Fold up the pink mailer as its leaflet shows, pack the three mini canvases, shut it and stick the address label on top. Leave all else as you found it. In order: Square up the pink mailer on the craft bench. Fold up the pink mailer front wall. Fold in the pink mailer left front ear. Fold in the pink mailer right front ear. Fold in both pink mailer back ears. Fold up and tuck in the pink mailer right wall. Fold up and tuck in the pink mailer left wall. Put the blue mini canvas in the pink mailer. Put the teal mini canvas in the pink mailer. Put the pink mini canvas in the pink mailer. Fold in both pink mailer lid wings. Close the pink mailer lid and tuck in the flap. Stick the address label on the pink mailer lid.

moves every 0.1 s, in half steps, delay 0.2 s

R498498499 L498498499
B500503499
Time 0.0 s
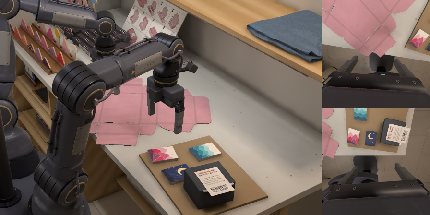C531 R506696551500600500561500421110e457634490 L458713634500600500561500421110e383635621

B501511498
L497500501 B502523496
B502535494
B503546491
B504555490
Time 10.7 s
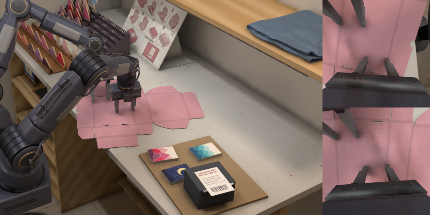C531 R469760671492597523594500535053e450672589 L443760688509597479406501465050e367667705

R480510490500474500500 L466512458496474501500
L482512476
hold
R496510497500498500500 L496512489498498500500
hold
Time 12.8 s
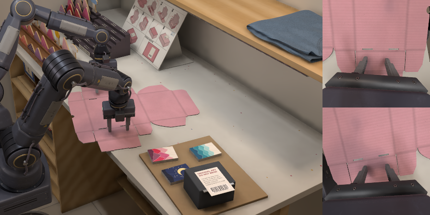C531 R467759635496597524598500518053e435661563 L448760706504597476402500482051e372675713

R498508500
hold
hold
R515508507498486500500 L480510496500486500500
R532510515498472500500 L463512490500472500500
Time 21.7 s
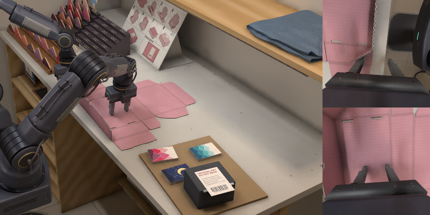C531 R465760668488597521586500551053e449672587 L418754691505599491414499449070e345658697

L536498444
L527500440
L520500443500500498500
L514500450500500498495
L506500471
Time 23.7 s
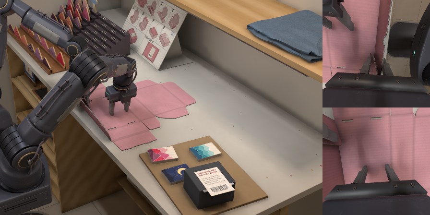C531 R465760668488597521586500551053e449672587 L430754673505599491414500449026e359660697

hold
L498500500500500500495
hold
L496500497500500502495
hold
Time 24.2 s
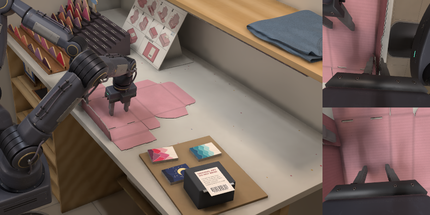C531 R464760668488597521586500551053e449672587 L430754673506599491414501449017e359660697

L495500497500502502495
hold
L493498496498502502496
hold
L495498497497502504497
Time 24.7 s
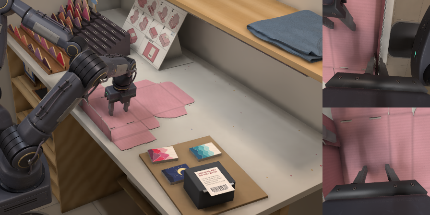C531 R464760668488597521586500551053e449672587 L430754673506599492414501448012e359660697

R500498498 L495498497499502504497
R499470496 L495498497500502502497
R499438485500500498503 L495498497498500502497
R496412469498500498503 L496498497498500502497
R494408448496500497504 L498498498500500502497
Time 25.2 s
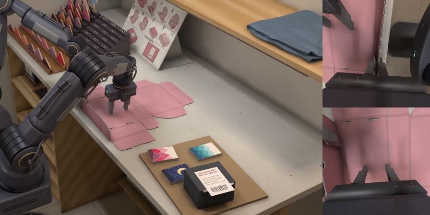C531 R464756667488597520586500551053e449671586 L430754673506599492414501449011e359660697

R486420430495500497500
R474438417495500497507 L498500500500500500497
R460462408494500499500
R450480404494500499505 L498500500
R448494404494500499500
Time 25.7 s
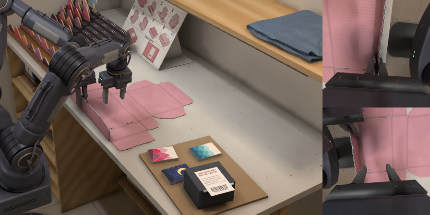C531 R460736651490598517586499551060e438662573 L430754673505599491414500448011e359660697

R444498403495498497503
R445500401495500497500
R445512407495500497500
R449538420494500499500
R455566442494500499505
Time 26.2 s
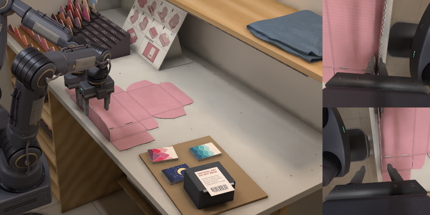C531 R445736624493599513586499551065e412655551 L430754673505599491414500448011e359660697

R465588472494500499500
R487586493
R524552503
R554514505
R568498508500500498500
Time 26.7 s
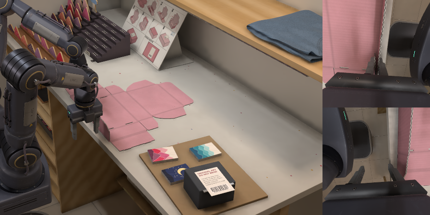C531 R441754617494599509586501551070e413655552 L430754673505599491414500448011e359660697

R562498515
R552498533
R535498550 L498500500500502500500
R514498562
R499498567
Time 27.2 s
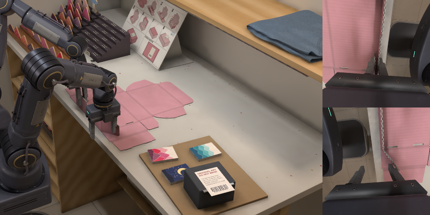C531 R455754622494599509586500551070e422657557 L430754673505599491415500448011e359660697

R486498567
R475498560500500498495
R465500554
R457500548
R459498543e515506526
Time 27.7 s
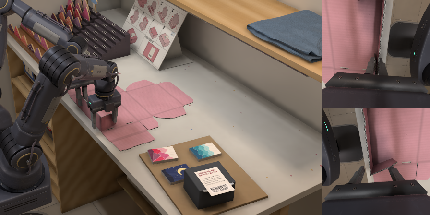C531 R453754638495599509586500551070e432659567 L430754673505599491414500448011e359660697

R467498530500500500495e512506519
R481500514e508502512
R493500505502500500495e501500504
R498498500
R500498498500500502495
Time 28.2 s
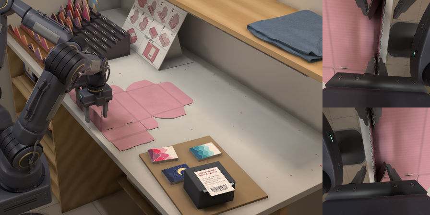C531 R445754647495599509586500551055e435660573 L430754673505599491414500449011e359660697

hold
R498500498500500500495
hold
R498500500500500500495
hold
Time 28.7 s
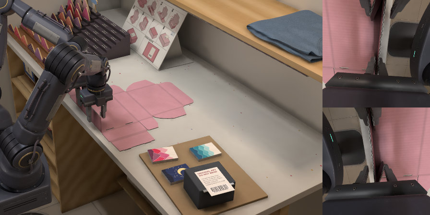C531 R445754646495599509586500551046e435660572 L430754673505599491414500449011e359660697

R498498500500500500495
hold
R498498498500500500495
hold
R500500500500500500495
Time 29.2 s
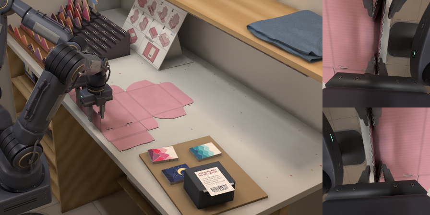C531 R445754646494599509586500551031e435660573 L430754673505599491414500449011e359660697

R498500500
R498498500500500500495
hold
R498498500500500500495
hold
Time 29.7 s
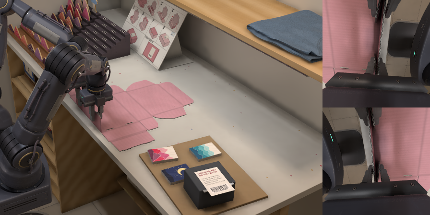C531 R445754646494599509586500551021e435660573 L430754673505599491414500449011e359660697

R498500498500498500495
hold
R500500498500500498497
hold
R498500500500500500497
